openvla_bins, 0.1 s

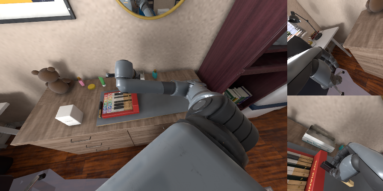R -63 -72 618, 7 61 79, 21 -78 59, 7, tips 16 35 123, 24 58 125, 6 58 124, -14 42 57. L -616 348 344, 1 59 81, 89 36 -28, 23, tips 17 -27 124, 25 -67 125, 6 -67 125, -14 -68 121. Base. Head -38 52. Camera 650, -2 -61 -79

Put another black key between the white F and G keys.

112 132 126 128 121 119 0 128 128 128 128 128 128 128 128 128 128 128 128 128 128 128 128 128 128 62 128 128 128 128 128 128 128 128 128 128 128 128 128 128 128 128 128
